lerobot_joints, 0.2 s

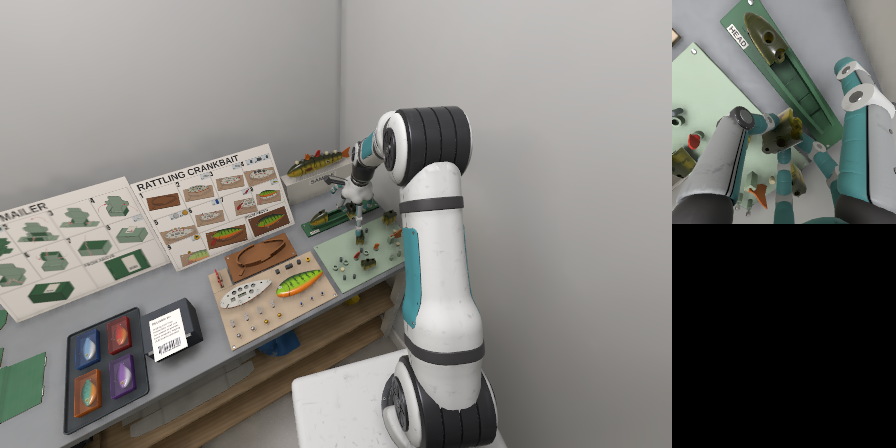R joints 8 40 93 9 38 62, 682 -59 90, 18 7 -98, 23 -97 -3, 29, tips 0 -23 146, 89 -29 145, 13 19 146, -13 18 146, -100 -32 140. Torso joints 699. Base. Camera 19 167 814, 63 -16 -76, -25 -97 0
{"j1.pos": 7.7, "j2.pos": 39.8, "j3.pos": 92.8, "j4.pos": 8.9, "j5.pos": 37.6, "j6.pos": 62.4, "grip.pos": 18, "thumb_x.pos": 0.0, "thumb_y.pos": -22.8, "thumb_z.pos": 146.3, "index_x.pos": 89.0, "index_y.pos": -29.4, "index_z.pos": 144.6, "middle_x.pos": 13.1, "middle_y.pos": 18.5, "middle_z.pos": 146.0, "ring_x.pos": -12.9, "ring_y.pos": 18.3, "ring_z.pos": 146.4, "little_x.pos": -99.5, "little_y.pos": -32.2, "little_z.pos": 140.3, "t1.pos": 698.5, "forward.pos": 0.0, "left.pos": 0.0, "turn_left.pos": 0.0}

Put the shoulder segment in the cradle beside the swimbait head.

{"j1.pos": 7.7, "j2.pos": 40.3, "j3.pos": 92.3, "j4.pos": 11.6, "j5.pos": 37.5, "j6.pos": 79.2, "grip.pos": 9, "thumb_x.pos": 0.0, "thumb_y.pos": -10.2, "thumb_z.pos": 140.0, "index_x.pos": 89.9, "index_y.pos": -29.5, "index_z.pos": 144.4, "middle_x.pos": 10.9, "middle_y.pos": 8.6, "middle_z.pos": 141.8, "ring_x.pos": -9.0, "ring_y.pos": 6.7, "ring_z.pos": 140.9, "little_x.pos": -99.8, "little_y.pos": -32.3, "little_z.pos": 140.5, "t1.pos": 698.6, "forward.pos": -0.1, "left.pos": 0.1, "turn_left.pos": 0.0}
